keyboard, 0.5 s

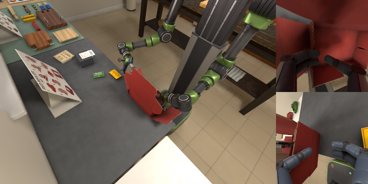R -13 781 726, 5 62 -78, -60 65 47, 45, tips 0 -31 130, 12 30 131, -12 30 131. L 199 798 494, -27 94 21, -57 -33 75, 10, tips 0 14 129, 12 -12 131, -12 -13 131. Base. Camera 864, 7 80 59, 100 -8 0

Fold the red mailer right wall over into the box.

R> d31 s52 k3 q8 l3 L> z7
